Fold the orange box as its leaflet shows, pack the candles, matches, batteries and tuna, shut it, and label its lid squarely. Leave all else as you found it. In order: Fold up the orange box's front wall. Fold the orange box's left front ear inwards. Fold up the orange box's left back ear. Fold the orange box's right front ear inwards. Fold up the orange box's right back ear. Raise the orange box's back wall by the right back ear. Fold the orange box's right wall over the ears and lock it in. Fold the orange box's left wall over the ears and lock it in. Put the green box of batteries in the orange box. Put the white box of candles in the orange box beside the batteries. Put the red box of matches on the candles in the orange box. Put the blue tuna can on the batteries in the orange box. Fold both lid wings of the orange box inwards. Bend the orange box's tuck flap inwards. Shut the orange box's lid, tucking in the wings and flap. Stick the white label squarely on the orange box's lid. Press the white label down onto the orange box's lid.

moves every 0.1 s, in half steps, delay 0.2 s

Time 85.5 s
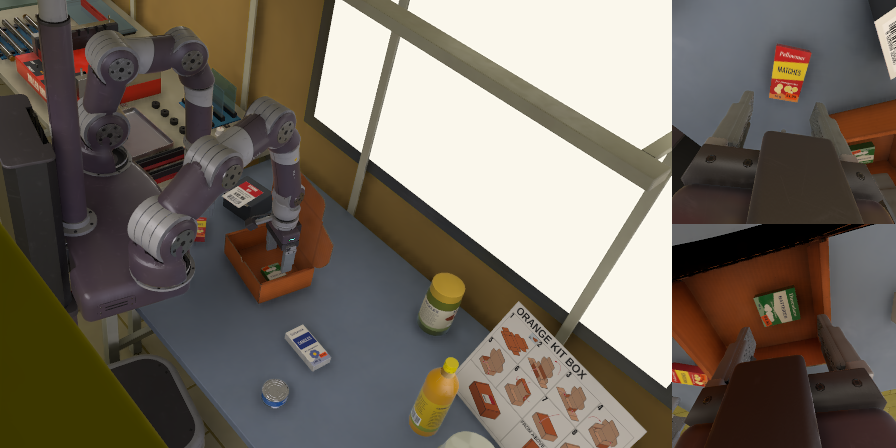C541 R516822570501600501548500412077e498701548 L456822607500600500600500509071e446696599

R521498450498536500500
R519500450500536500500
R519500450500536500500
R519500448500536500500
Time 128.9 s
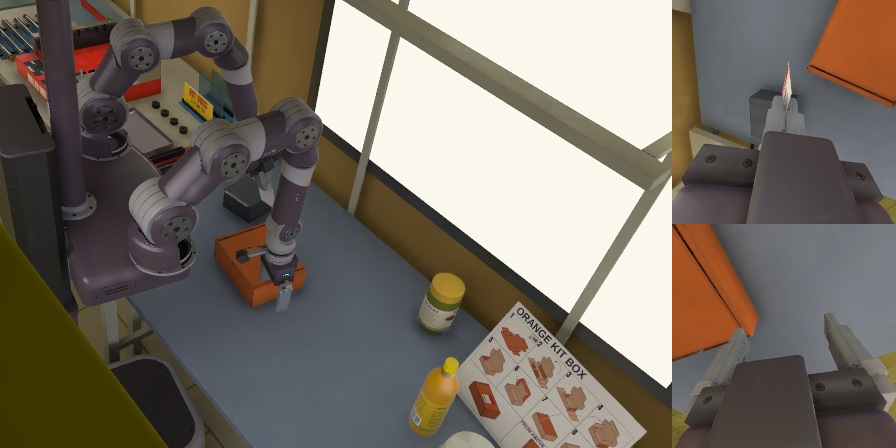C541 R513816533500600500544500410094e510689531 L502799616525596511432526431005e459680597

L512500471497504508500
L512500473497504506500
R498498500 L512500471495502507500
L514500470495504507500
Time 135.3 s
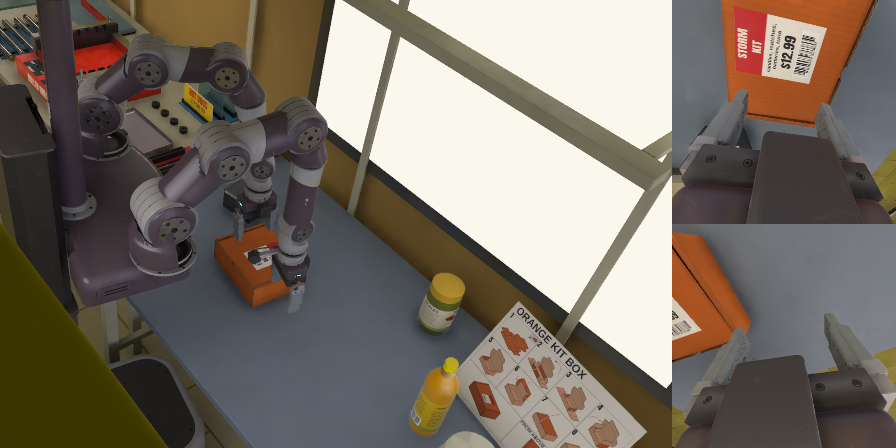C541 R521811529500600500544500410094e512684525 L496812586501600500419500442094e471691581

R524482487 L473462525
hold
R500498498
hold
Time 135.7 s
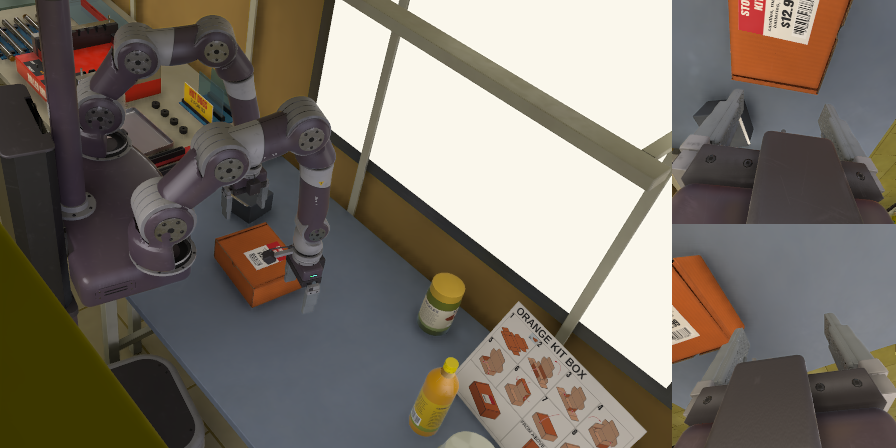C541 R528806525500600501544501410094e514680518 L489802592501600500419500442094e463680586

hold
hold
hold
hold
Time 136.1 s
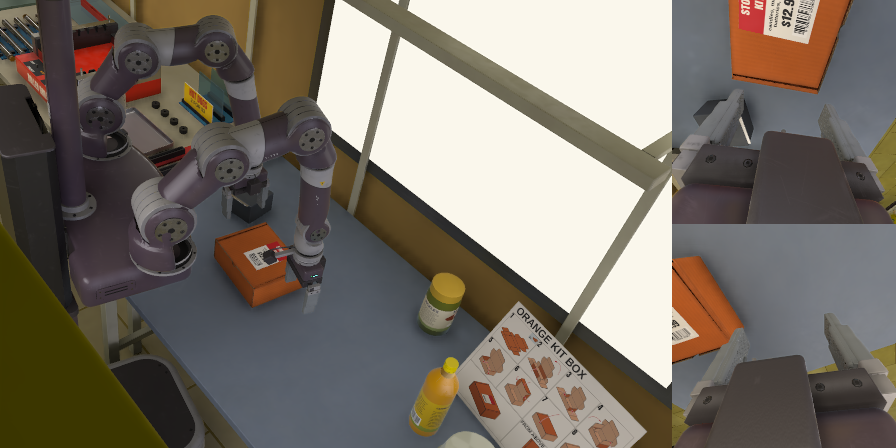C541 R528806525500600500544500410094e514680518 L489802593500600500419500442094e463680586

hold
hold
hold
hold
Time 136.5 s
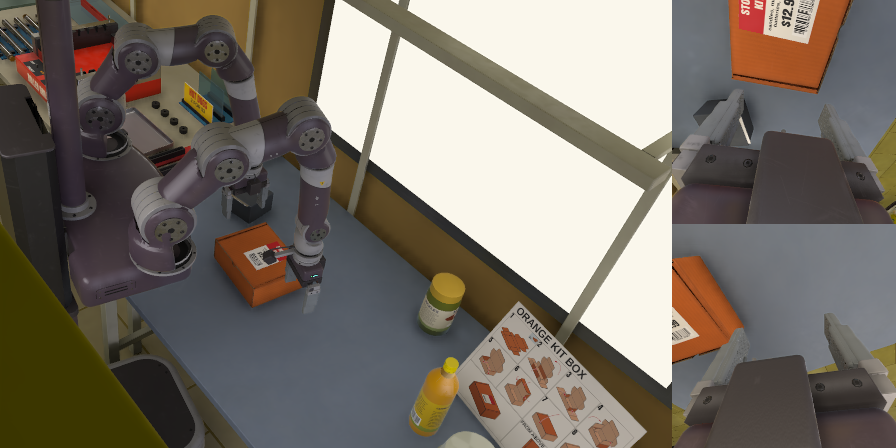C541 R528806525500600500544500410094e514680518 L489802593500600500419500442094e463680586

hold
hold
hold
hold
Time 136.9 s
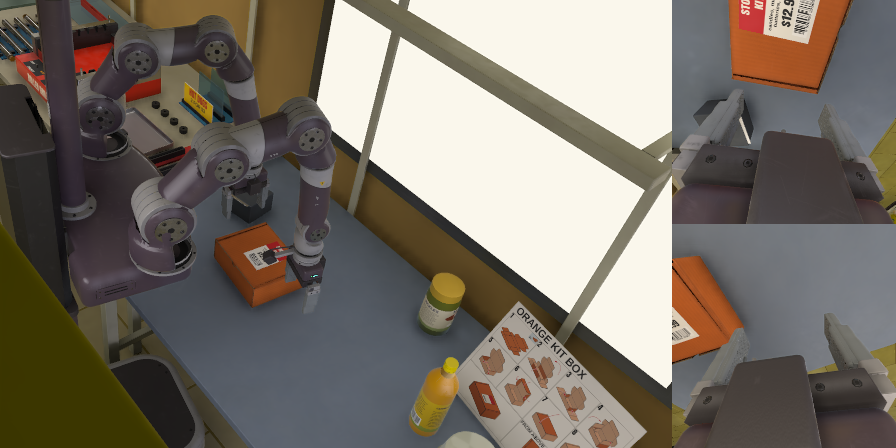C541 R528806525500600500544500410094e514680518 L489802593500600500419500442094e463680586

done
